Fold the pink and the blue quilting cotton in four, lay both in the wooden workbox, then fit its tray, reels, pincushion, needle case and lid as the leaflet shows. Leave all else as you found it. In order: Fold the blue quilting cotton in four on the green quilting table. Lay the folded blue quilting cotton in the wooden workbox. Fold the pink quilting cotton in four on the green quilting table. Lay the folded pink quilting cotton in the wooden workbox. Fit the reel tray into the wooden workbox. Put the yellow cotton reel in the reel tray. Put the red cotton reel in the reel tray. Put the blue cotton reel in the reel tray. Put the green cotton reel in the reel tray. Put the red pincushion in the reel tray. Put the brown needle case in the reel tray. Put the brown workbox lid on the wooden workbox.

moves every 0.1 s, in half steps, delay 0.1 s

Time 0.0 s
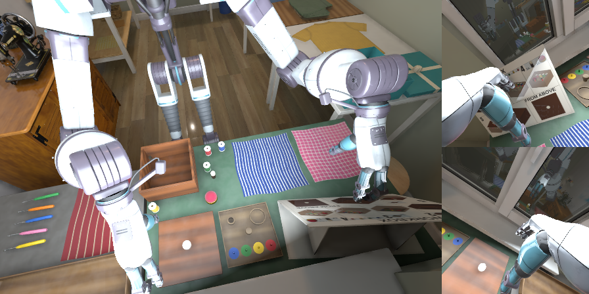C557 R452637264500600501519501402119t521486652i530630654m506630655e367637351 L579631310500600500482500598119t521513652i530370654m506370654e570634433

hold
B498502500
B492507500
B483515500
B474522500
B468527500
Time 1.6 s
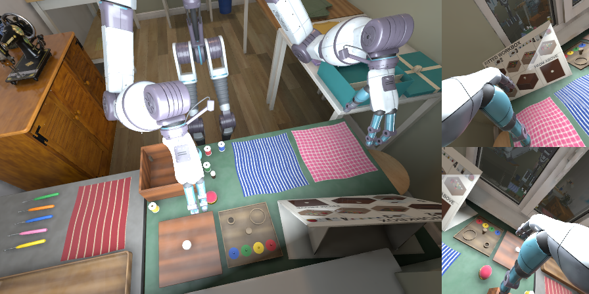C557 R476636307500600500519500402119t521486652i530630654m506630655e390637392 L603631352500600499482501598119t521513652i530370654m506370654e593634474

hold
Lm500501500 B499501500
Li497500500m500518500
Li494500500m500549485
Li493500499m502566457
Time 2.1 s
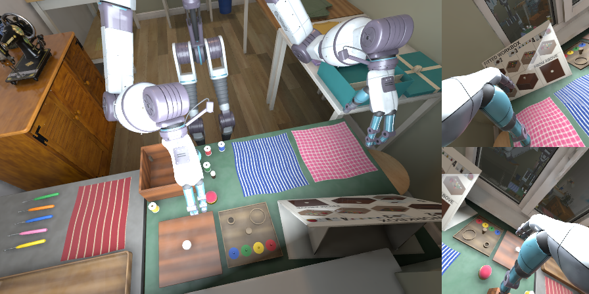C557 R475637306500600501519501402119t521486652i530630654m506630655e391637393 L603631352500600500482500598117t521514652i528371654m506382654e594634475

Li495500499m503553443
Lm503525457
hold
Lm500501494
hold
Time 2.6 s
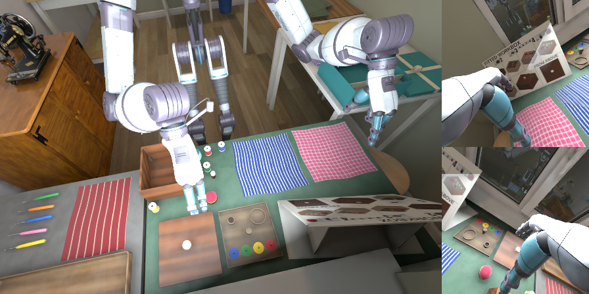C557 R475637306500600501519501402119t521486652i530630654m506630655e391637393 L603631352500600500482500598085t521514652i522371653m509446595e594634475

hold
Ri498500500m500488500
Ri495500500m500458491
Ri493500499m501433464
Ri494500499m503442446
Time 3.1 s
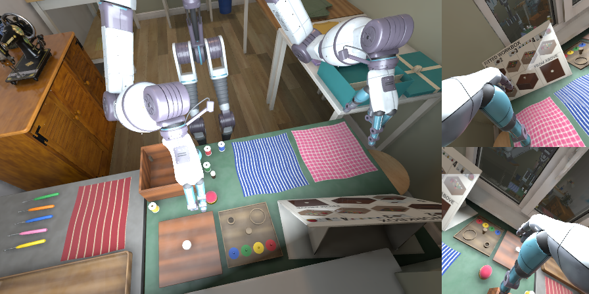C557 R475637306500600501519501402108t521486652i526629653m506600650e391637393 L603631352500600500482500598085t521514652i522371653m508446593e594634475

Rm501469455
Rm500493477
Rm501498489
hold
hold
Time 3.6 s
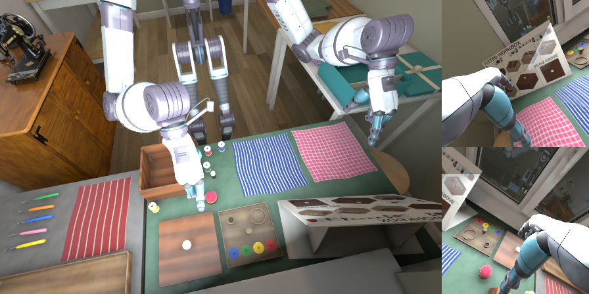C557 R475637306500600501519501402085t521486652i522629653m508555595e391637393 L603631352500600500482500598085t521514652i522371653m508446593e594634475

hold
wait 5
R524526524t500502501i500491502 L473528501t500498501i499509502
R549550550t500505501i500487502 L443558503t500495501i499513502
R561564564t500508501i500486501 L429576506500498500500t500492501i500514501
R559558562t500511501i500489500 L431570504t500489501i500512500
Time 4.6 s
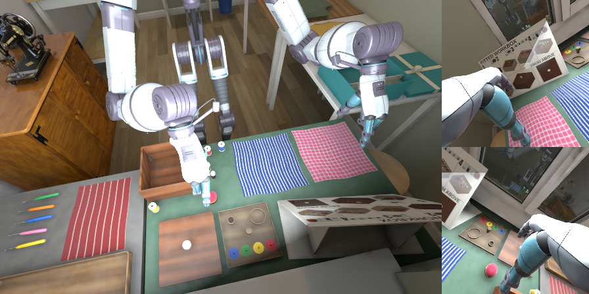C557 R480642311500600501519501402079t521488652i522621654m509554593e393640397 L597637352500600500482500598080t522512652i521379654m508446593e590637477

R559562562500498500500t500512501i500490500 L429570503t500488501i500510500
R559564559i500490500 L431572504i500510500
R559562559t500505498i500489500e521524541 L431570504t500495498i500511500
R559562559t500506499i500489500 L431570504500498500500t500494499i500511500
R559562559499498499500t500508499i500489500 L431572504t499492499i500511500
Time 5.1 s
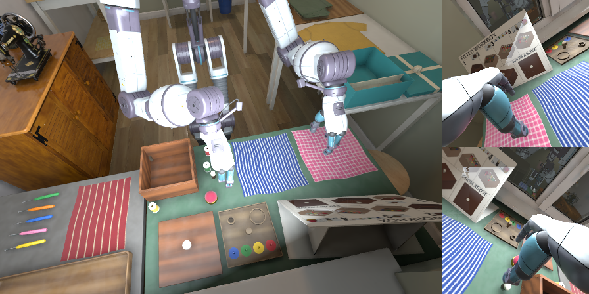C557 R496658328500600501519501402055t522503654i522603654m509554593e400648408 L579655353500600500481500598055t522497654i521397654m508446593e577645484

R559562559t500510500i500495500 L432572503t500490500i500505500
R559560559t500511500i500496500e514510523 L432570503t500489500i500505500
R557556557t500511500i500497500e504500501 L435566503501500499500t500489500
R534538534t500511500e499498496 L458542503t500489500
Rt500502500i500497500 L484516501t500498500i500503500m500500499
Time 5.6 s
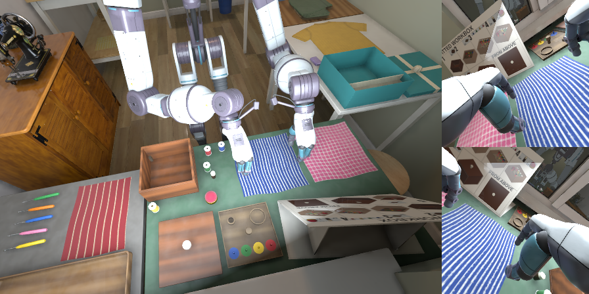C557 R512674343500600500520500402036t522517653i522593654m509554593e405651415 L561674354500600500480500598035t521483653i522408654m509446593e563651489

Rt500509499i501488498m500500497 Lt501492499i502512498m500500497
R499500501t499500500i500499500m500501500 Lt500500501i500501500m500500499
Rt500503501m500500501 Lt500497500m500500501
Rt500500501i499506501 Li499494501
hold
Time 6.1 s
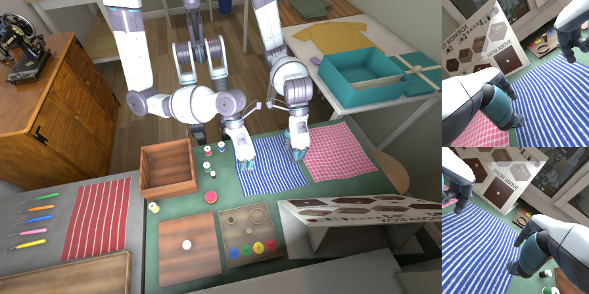C557 R513676345500600500520500402027t521524653i522588654m509554592e405651415 L559676354500600501480500598027t521476653i522412654m509446592e562651490

R499500499
hold
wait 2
R508518508500498500500 L501514501499508501500
R514536517500496500500 L503530500499516501500
R513542518 L504536501500514500500
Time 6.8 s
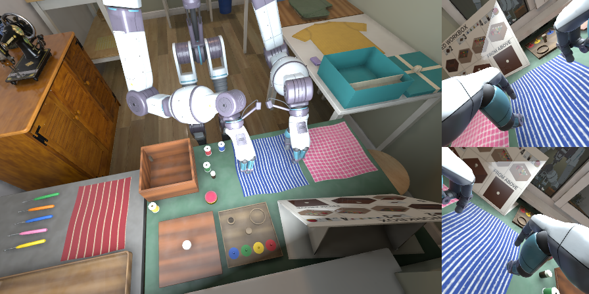C557 R513676345500600500520500402027t521525654i522590655m509554593e405651416 L559676354500600500480500598026t522475653i522410655m509446593e563651490

R510532510 L503530500500510500500
R504528504 L499528501
R501524501500498500500 L499524501
R499516501 L499516501
R497516500500500500500
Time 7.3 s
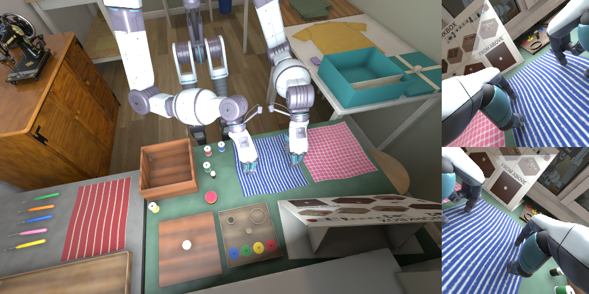C557 R516684348500600500523500403027t521525653i522590655m509554593e405652419 L560683354500600499490501599026t522475653i522410654m509446593e565650492

hold
R499516499 Lt500501501i500499501
hold
R499514499 L500512500
R499510499t500502500i500499500 L500510500t500499500i500501500
Lt500497500i501504500
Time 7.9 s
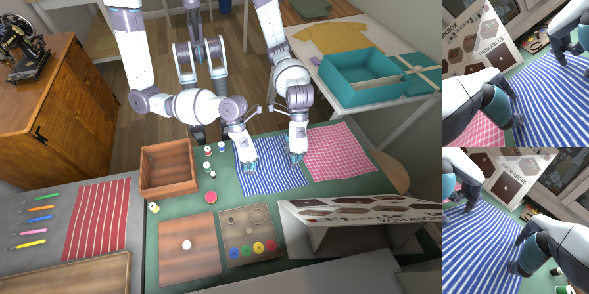C557 R516684348501600501523500403026t521526653i522591654m509554593e405653419 L560683354500600499490501599025t522474653i522410655m509446593e565650492

Rt501508499i501494499m500500498 Lt500493499i501508499m500500497
Rt501514498i501488498m500499496 Lt501488498i502512498m500501496
Rt502520496i503482497 Lt501488497i502514497m500500496
Rt502526493i503479494m500500496 Lt501488497i502514497m500500496
Rt502519495i502485496m500500496 Lt500493499m500500496
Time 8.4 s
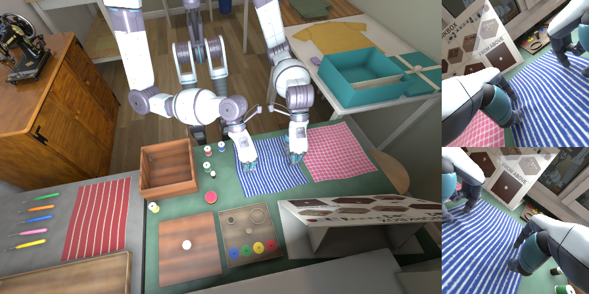C557 R516685348500600501523501403011t522535652i523580653m509553589e405653419 L560683354500600499490501599011t522464652i523419653m509446589e565650493

Rt500507499i500496500m500500496 Lt500498500i501503500m500500496
Rt498479506i497518506m500499504 Lt500502501i500500501m500500496
Rt499488504i498511504m500501506 Lt500501501i500500501m500500496
Rt499494502i499506502m500501503 Lt499501501i499499501m500500496
Rt500502500i500499500m500501497 Lt500495499i500504499m500499497
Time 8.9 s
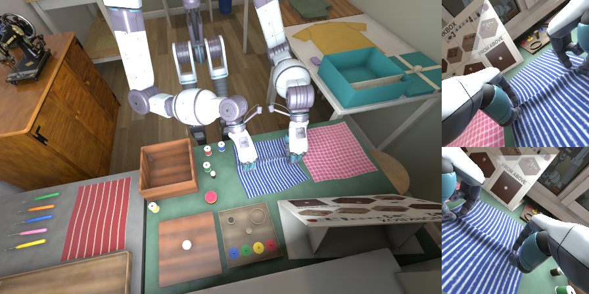C557 R516685348500600500523500403006t522539652i524577654m509553590e405653419 L560684354500600500490500599002t523459651i524426653m509446583e565650492

L500508500i501505499
Rt501507499i501494499m500500496 Lt501489497i502511497m500499499
Rt501513497i502488497m500500496 Lt501489497i502512497
R499510499t501516496i502486496m500500496 Lm500499499
Ri501491497m500500496 Lt500494499i501505499
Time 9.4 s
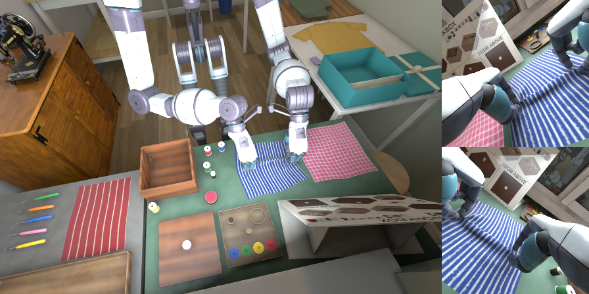C557 R516685348500600501523500403000t522543652i525571653m509554585e405653419 L560684354500600500490500599000t523451649i526433651m509445579e565650492

Rt500504499i500498500m500500496 Lt500496499i500503499
Rt501507498i501495499m500500496 Lt500494499i501505499
Rt501509497i501493498m500501497
Rt501516495i502487495 Lt501487496i502512496
Rt502517494i503485494m500501499 Lt501485495i502514495
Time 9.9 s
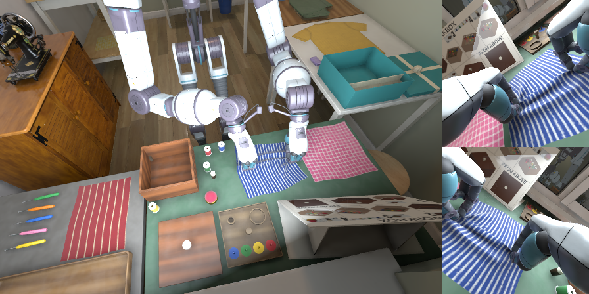C557 R516685348500600500523500403000t522548651i525567652m509555579e405653419 L560684354500600500490500599000t523451651i526434652m509444579e565650492

Rt502518494 Lt501483494i502516494
Rt502518493i503484493 Lt502483493i503517493
Rt501519493 L501508501t502484494i503516493
Ri502483493
hold
Lt503482493i503517493
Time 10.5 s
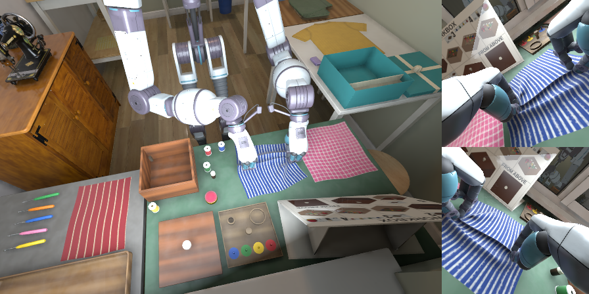C557 R516685348500600500523500403000t523549651i526567652m509555578e405653419 L560684354500600500490500599000t521449651i526436652m509444579e565650492

hold
Rt502519493
hold
R499498499i503482493 L500498500
R500478497e500496489 L500478500
R503454497t502520492e504494482 L500454497500502500500i503518492
R501436499t502521492i503482492e510492479 L499438496
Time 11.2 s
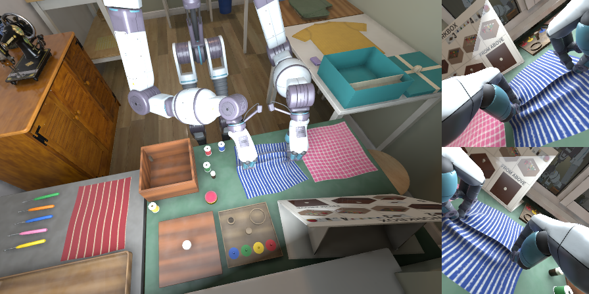C557 R516682348500600500523500403000t522549652i525567653m509555578e405653418 L560680354500600500490500599000t521449651i525435653m509444579e566650492

R503430500e516492479 L497430497t503481493
R503422497i503481492e518490473 L499422496t500505502i499495502m500502514
R503438497e517492477 L500438494t501502502i500498502
R501470499501498501500e510496487 L500470497t501500502i500500502
Rt503522491 Li500503501
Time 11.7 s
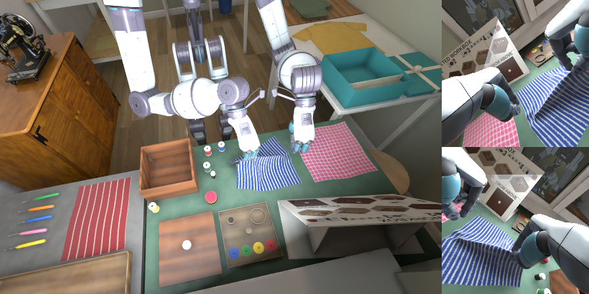C557 R516664347501600500523500403000t522549652i525566653m509555578e409650412 L559663353500600499491501600000t521451653i525432655m509446591e570648486

Lt501497499i501505498
Lt502486495i503516494m500500497
Lt501489497i502510497m500501496
Lt500493499i500501500m500500496
R500500500 L500500500t500496499i499497501m500500497
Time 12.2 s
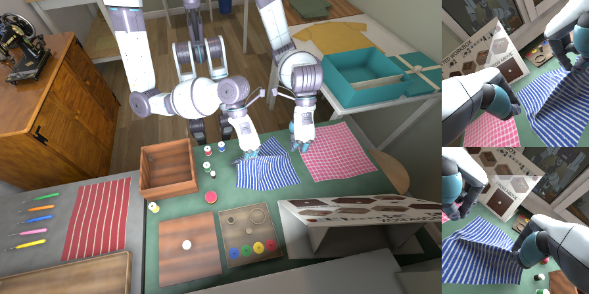C557 R517664347500600500524500403000t522549652i525566653m509555578e409650412 L559663353500600500491500600000t521452654i526438655m509447589e570648485

Lt500498499i499498500m500499500
Lt500498499m500500502
R500502500 L500502500t501497499i501501499m500500503
Lt500497499i500499500
R500502500500502500500 Lt501497499m500500502
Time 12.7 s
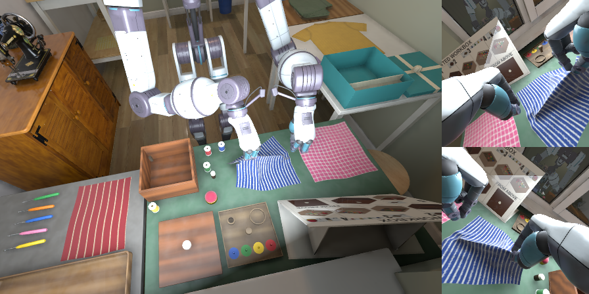C557 R517664347500600500524500403000t522549652i525566653m509555578e409650412 L559663353500600500491500600000t521452654i526436655m509446590e570648485

L500502500
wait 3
R501502501 Lt500497499
Li500497501
hold
Li500498500
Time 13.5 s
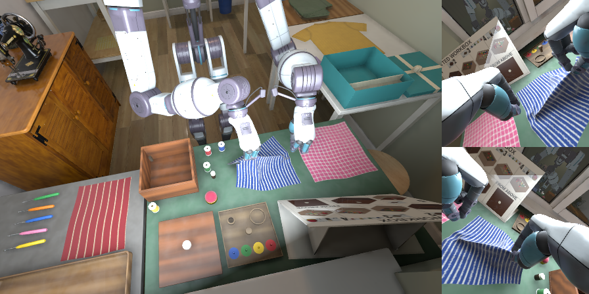C557 R517665347500600500523500403000t522549652i525566653m509555578e410650412 L559663353500600500491500600000t520453653i525436655m509446592e570648485

Lt501495499i501502499m500500498
Lt502488496i502510496m500500496
Lt501497499i500499500
Lt500498499i499497501
Li499496501m500500501
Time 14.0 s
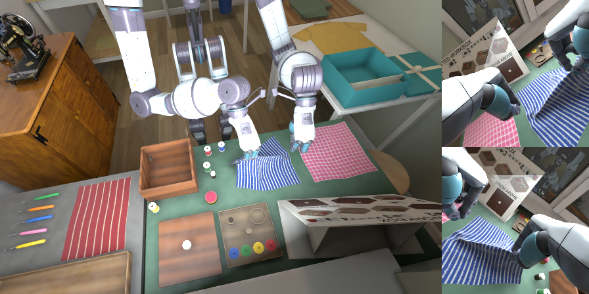C557 R517665347500600500523500403000t522549652i525566653m509555578e410650412 L559663353500600500491500600000t520452653i527438654m509446588e570648485

Lm500500502
Lt501496498i501501499m500499500
Lt501497499i500499500
Lm500500499
Lt501496499i500499500
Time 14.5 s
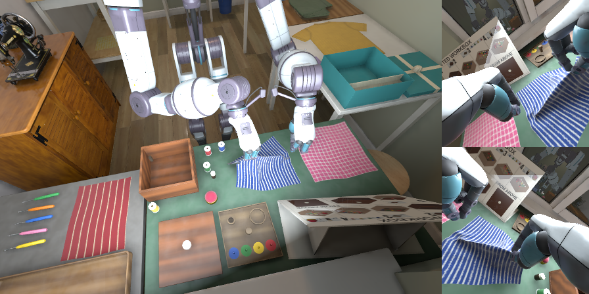C557 R517665347500600500523500403000t522549652i525566653m509555578e410650412 L559663353500600500491500600000t520453653i526437655m509446588e570648485

Li500498500m500500499
Lm500500499
hold
hold
Lt501496499
Li500497500
hold
hold
Lt500497499
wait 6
Lm500500499
hold
L500500500500502500500i501496501
R497506500500496500500 L490514504500504500500t500500499i500494501m500500501
R493516501500492500500 L479532510500508500500i499492501m500500504
R490524504500490500500 L469544514500510500500t500505500i499489502m500500506
R490524504500490500500 L467544513500510500500t500508500i499486501
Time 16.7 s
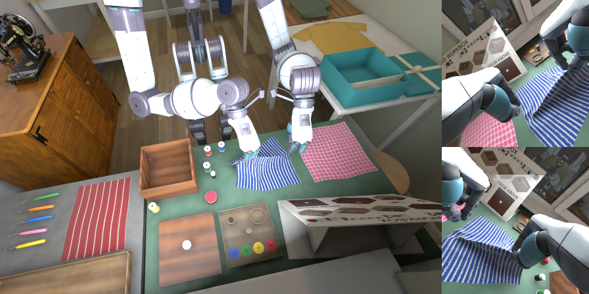C557 R516666347500600500525500403000t522549652i525566653m509555578e408650412 L557667354500600500494500600000t520453652i527436655m509446588e570648487

R492518503500492500500 L476530510500508500500t501510500i498485501
L490514504t501510500i498487499
Lt501509501i498489499
Lt501509501i498491499
Lt500510500i498491499
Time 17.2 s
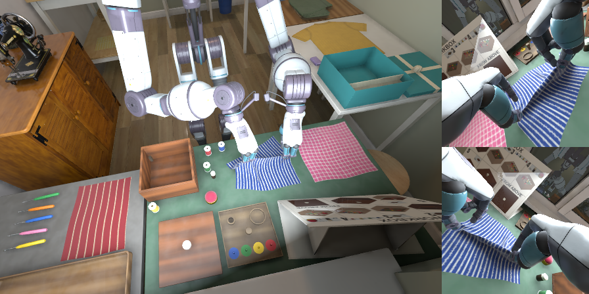C557 R515670348500600500531500405000t522549652i525566653m509555578e404650413 L552673356500600500499500600014t521466652i524418656m509446592e568649491

Lt500507500
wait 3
Lt501500500
Lt501499500i500501500
Li499501500
L500504500
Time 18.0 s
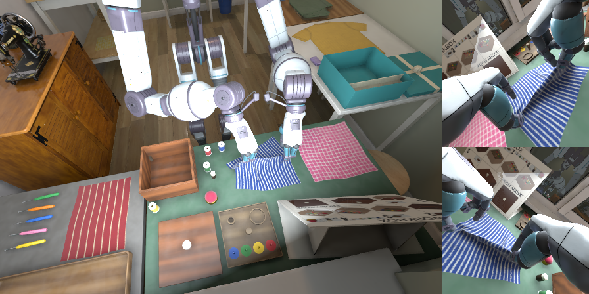C557 R515670348500600500531500405000t522549652i525566653m509555578e404650413 L553673356500600500499500600027t521475653i523409655m509446592e568649491

L500522500
L500540500
L501546501
L500538500
L499530501
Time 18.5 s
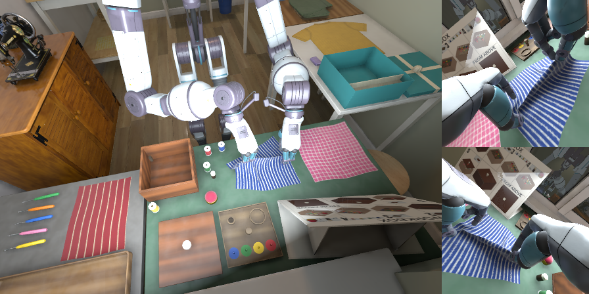C557 R515670348500600500531500405000t522549652i525566653m509555578e404650413 L553681356500600500499500600027t521475653i522409655m509446592e567649492

L499522501
L501514501
hold
hold
hold
hold
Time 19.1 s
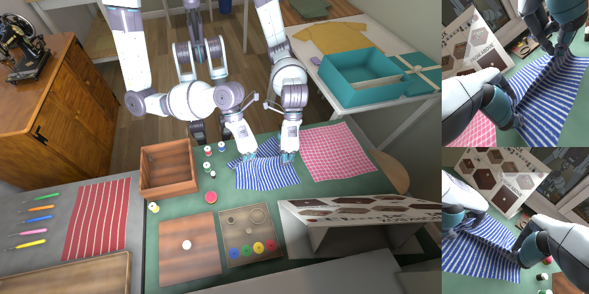C557 R514670348500600500531500405000t522549652i525566653m509555578e404650413 L552683356500600499499501600027t521475653i522410655m509446592e566649494

Lt500500501
R501500496
hold
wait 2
R501498499
Lt500501500
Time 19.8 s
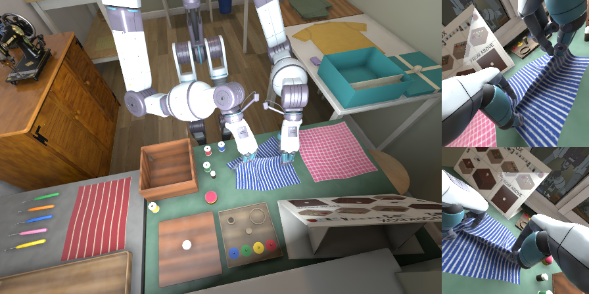C557 R514670348500600500531500405000t522549652i525566653m509555578e404650413 L552683356500600500499500600026t521474654i522409655m509446592e566649493

R501500499 Lt500498500i500502500
Lt500496499i500503499
L501510501t500491499i501508499m500500498
Lt501487498i502512498m500501496
Lt501484497i502516497
Lt502480495i503519495m500500496
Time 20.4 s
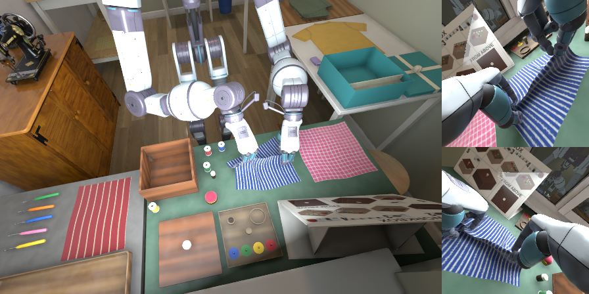C557 R515670348500600500531500405000t522549652i525566653m509555578e404650413 L552683356500600500499500600013t521466652i523418653m509446590e566649493

Lt502482495i502515496m500500496
L501506499m500500496
Lt500495499i500504500m500500496
Lt500494499i501505499m500500496
Li501504500m500500496
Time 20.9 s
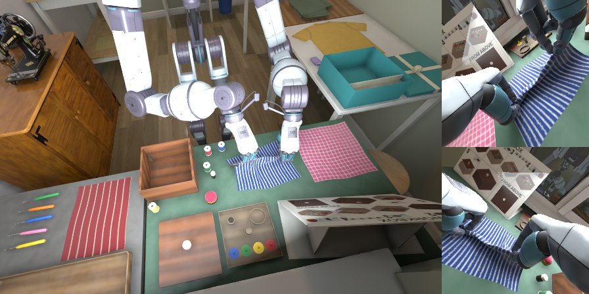C557 R515670348500600500531500405000t522549652i525566653m509555578e404650413 L553684356500600500499500600000t523452649i525431651m509446583e566649494

Lt500492498i501507498m500499497
Li501507498m500499498
L500506500t501487496i502512496m500498498
hold
Lt501485495i502514495
Lt501484494i502515494
hold
Lt501483494i503516494
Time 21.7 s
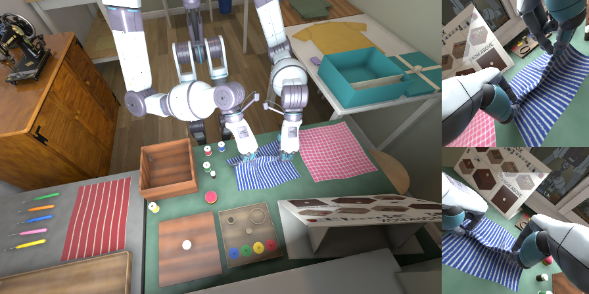C557 R515670348500600500531500405000t522549652i525566653m509555578e404650413 L553684356500600500499500600000t523451651i525432652m509444578e566649494

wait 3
R501500499 L507488499t501482494
R504498499 L514464497
R507490499500504500500 L520442494500496500500t501482493i503518493
R507484499500508500500 L523432494500492500500t501482493
R507478499500512500500 L527426493500488500500
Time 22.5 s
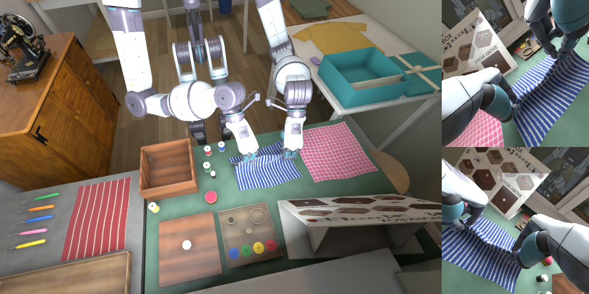C557 R515669347500600500530500404000t522549652i525566653m509555578e405650413 L555677355500600500498500600000t523450651i526431653m509444578e569648492

R508476497500514500500 L528424492500486500500
R506484497500510500500 L518452496503490500500i502519492
hold
Lt501481492
hold
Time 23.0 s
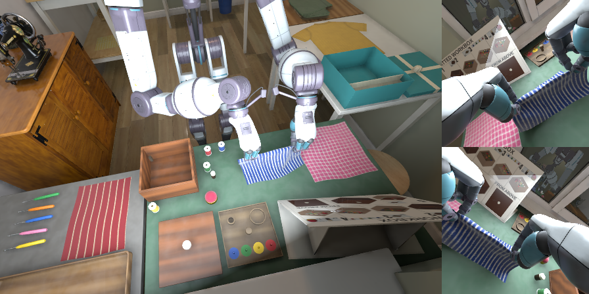C557 R517664347500600500521500402000t522549652i525566653m509555578e410651413 L560663354500600500490500599000t523451651i525431653m509444578e571648486

hold
hold
R499502501
hold
hold
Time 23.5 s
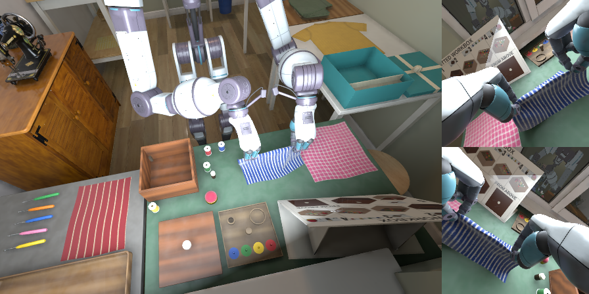C557 R517664347500600500521500402000t522549652i525566653m509555578e410651413 L560663354500600500490500599000t523451651i525431653m509444578e571648486

hold
hold
hold
R504466476e513488470 L504466476
R509432452e530478445 L509432449
R511422429i503481492e537470435 L513422428
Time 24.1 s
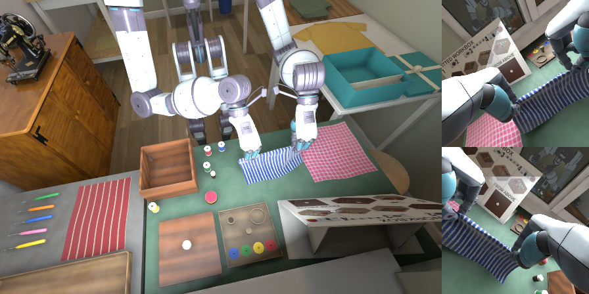C557 R517660344500600500521500402000t522549652i525566653m509555578e411650411 L561658351500600500490500599000t523451651i525431653m509444578e572648484

R511448426500500500500e533472445 L513448428500500500500
R509486455493500499500 L509486455492500500500
R500526494486500497500 L501526493484500499500
R494550531482500496500 L493550530482500499500
R491550548479500496500 L491548548480500497500
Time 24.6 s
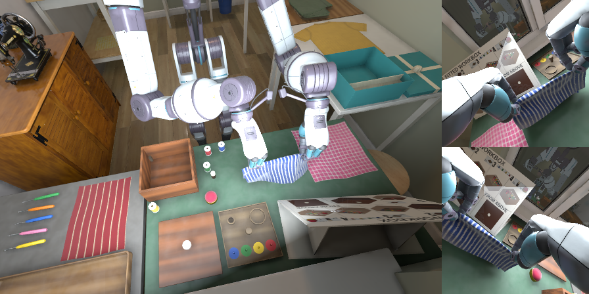C557 R519655333501600494521494402000t522549652i525566653m509555578e415646402 L563654340500600494490506599000t523451651i525431653m509444578e573647471

R490554555477500494500e446524559 L491552557476500496500
R489554557475500494500e443520562 L491556557475500497500
R490552558475500494500t503520492e446518565 L489554559473500496500
R490550561475500494500t501496502i499506502m499499515e450516566 L490550561472500497500
R490552561473500493500t501499502i500502502e452514568 L489552562472500497500
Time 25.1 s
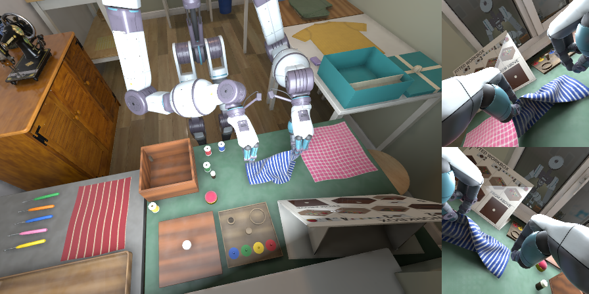C557 R517667345505597475521475405000t521552651i525564653m509555578e402652418 L561665352503597475490525596000t523451651i525431653m509444578e564649501

R490552561473500493500t501501502i500501502e456512566 L490552561472500497500
R490552558475500494500i500498501e460508562 L490552561473500496500
R491548557475500494500t502507498i501493498m500500499e467506555 L491550557475500497500
R494532537483500497500t502516494i502484494m500500496 L496532535483500497500
Rt502511496i502489496 L499514513t502481493
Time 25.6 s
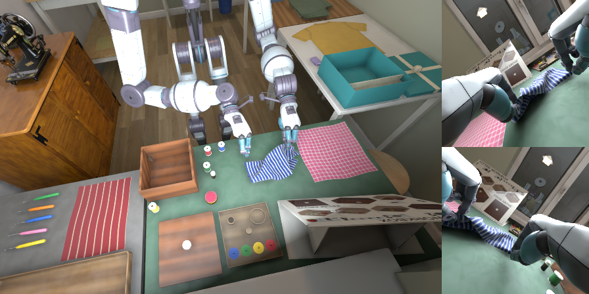C557 R514680361510587452518451415000t521551654i525566655m508554592e391655434 L558679368505587452491549587000t523450651i525431653m509444578e551643529

Rt501505498i501495499m501500496
Rt501503499i501497499m501500496
Ri501497499m500500496
Rm500500496 Li504520492
R501496499503500500500m500500498
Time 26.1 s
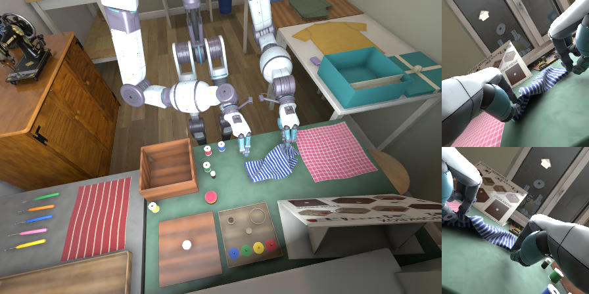C557 R514681361510587451518450415000t521550653i526566655m509555585e390655435 L558679368506587450491550586000t522450651i525431653m509444578e550643531

R507484490516502504500t501500499i500501500m500500502
R513470482528502506500t500498499i499502500m500500506 Lt501480492
R516464479534502506500t500493500i499507500m500500508 Li501520491
R516470476535502507500t500496500i499503500m500500506e555500459
R523478469535500510500t500494500i499505500e562496449 L500500500
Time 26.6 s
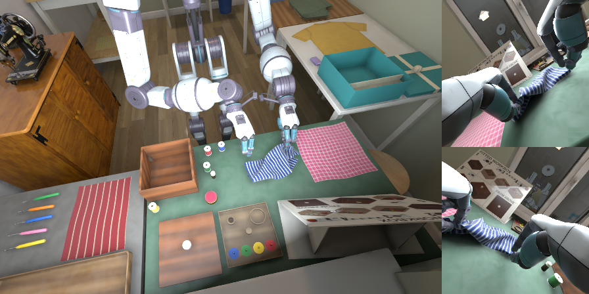C557 R517676358507595469519469407000t521546653i525570655m509554591e397655432 L558679368506587450491550586000t522450652i525431653m509444578e550643531

R528482460535496510500t501497500e565490443 Lt502480492
R530488456535496507500t500495501i499506500e566488442
R527492459533496507500t500493501i499507500
R517496477t500490500i499509500
R506494492506498500500t501489500i499510500
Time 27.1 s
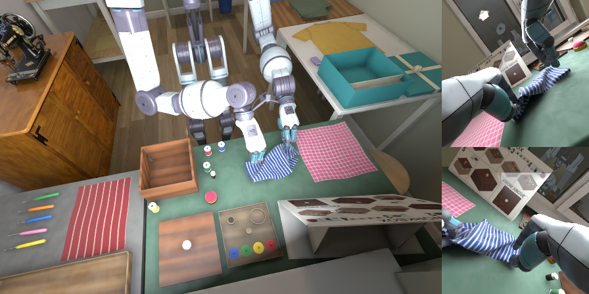C557 R523673350500600499523499403007t521538653i523578655m509554593e413653418 L558679368506587451491550586000t522450652i525431653m509444578e550643531

R499500501501500499500t501489500i499511500
Rt500492500i499508500
hold
hold
hold
